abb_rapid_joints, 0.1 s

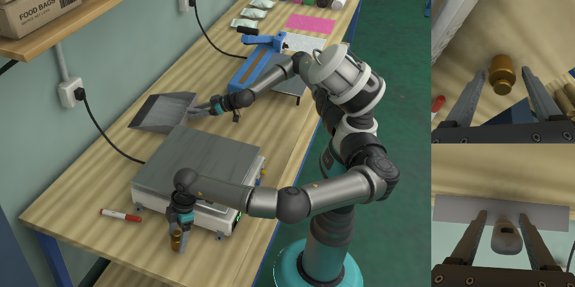R joints 4 89 -22 119 15 -51 86, 469 -440 35, 81 -34 -48, 38 92 0, 52. L joints 100 26 -104 60 94 -80 54, 569 175 34, 16 6 -98, -34 94 0, 60. Torso joints 150. Camera 558 938 1042, -10 -76 -65, -99 12 1
T_ROB_R: MoveAbsJ [3.8,89.1,-21.5,119.1,15.1,-50.7,86.2], vmax, fine, tool0;
T_ROB_R: g_MoveTo 52.0;
T_ROB_L: MoveAbsJ [99.7,26.1,-104.0,60.2,94.2,-80.2,53.7], vmax, fine, tool0;
T_ROB_L: g_MoveTo 60.0;
Set_torso [149.9];

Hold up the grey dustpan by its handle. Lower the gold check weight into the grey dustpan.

T_ROB_R: MoveAbsJ [4.4,85.6,-21.3,117.2,14.3,-50.8,83.2], vmax, fine, tool0;
T_ROB_L: MoveAbsJ [98.7,26.0,-104.0,60.1,93.7,-79.3,53.9], vmax, fine, tool0;
